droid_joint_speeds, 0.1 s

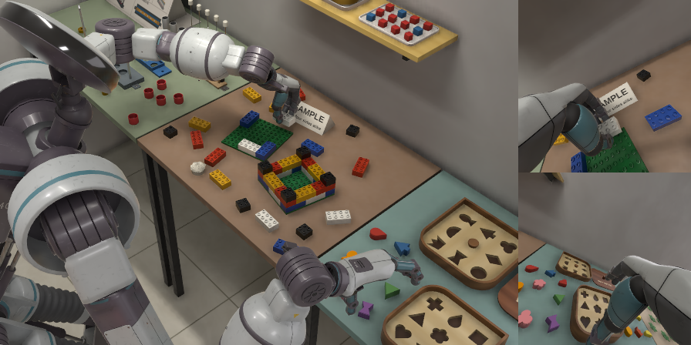R joints 38 30 34 133 38 -90 4, 599 -497 187, 37 -4 -93, 92 -11 38, 119, tips 21 -14 152, 30 130 154, 6 130 155. L joints 101 51 -74 106 44 -86 78, 792 252 64, -4 -2 -100, -91 -42 5, 26, tips 21 -35 153, 31 -81 155, 6 -82 154. Torso joints 379. Base. Camera 4 -1106 1281, 34 65 -68, 89 -46 -1

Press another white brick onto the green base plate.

[-0.01, -0.01, 0.00, -0.01, -0.01, 0.01, -0.01, 0.00, 0.000, 0.000, 0.000, 0.000, 0.000, 0.000, 0.000, 0.000, 0.000, -0.15, 0.33, -0.01, 0.24, -0.05, 0.09, 0.17, 0.91, 0.000, 0.000, 0.000, 0.000, 0.000, 0.000, 0.000, 0.000, 0.000, 0.006, 0.000, 0.000, 0.00]
